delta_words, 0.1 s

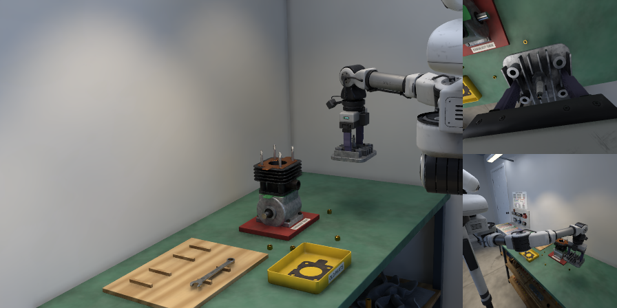R 353 469 1839, 0 100 0, 55 0 83, 79. Base. Camera 680, -1 25 97, 100 6 0

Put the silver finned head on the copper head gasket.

R left 28 up 52 near 10 tipaway 0 close 14 B500500500
